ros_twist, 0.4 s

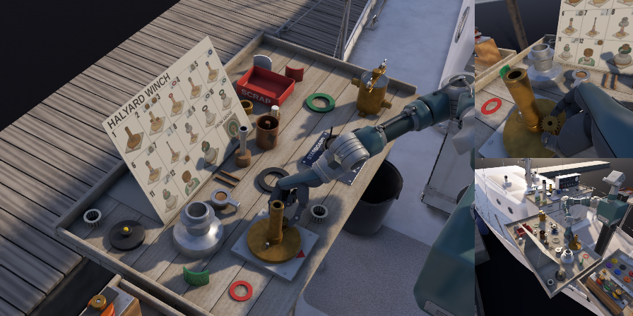R 453 -6 52, -17 65 -74, 96 27 1, 15, tips 15 26 124, 15 67 125, 6 45 63, -10 43 56, -22 42 50. Base. Camera 44 729 1094, 42 -57 -71, -80 -61 1

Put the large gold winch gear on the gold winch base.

twist: {linear: {x: 0.001, y: -0.001, z: -0.011}, angular: {x: 0.00, y: 0.00, z: 0.00}}
gripper: {position: 0.000}
thumb: {thumb_x: 0.000, thumb_y: 0.000, thumb_z: 0.000}
index: {index_x: 0.000, index_y: 0.000, index_z: 0.000}
middle: {middle_x: 0.000, middle_y: 0.000, middle_z: 0.000}
ring: {ring_x: 0.000, ring_y: 0.000, ring_z: 0.000}
little: {little_x: 0.000, little_y: 0.000, little_z: 0.000}
cmd_vel: {linear: {x: 0.000, y: 0.000}, angular: {z: 0.000}}
